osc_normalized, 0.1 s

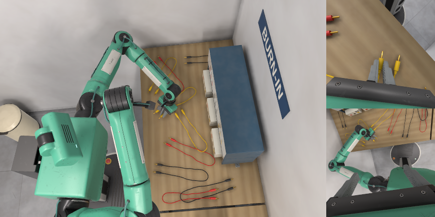R 315 148 650, -3 26 -97, 11 -96 -26, 110. L 378 370 33, -30 -26 -92, -69 72 2, 11. Base. Camera 529 -247 1611, -9 38 -92, 100 5 -8

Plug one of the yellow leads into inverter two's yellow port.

[0.000, 0.000, 0.000, 0.000, 0.000, 0.000, -1.00, 0.052, -0.014, 0.059, 0.082, -0.017, 0.210, 0.99, 0.000, 0.000, 0.000]
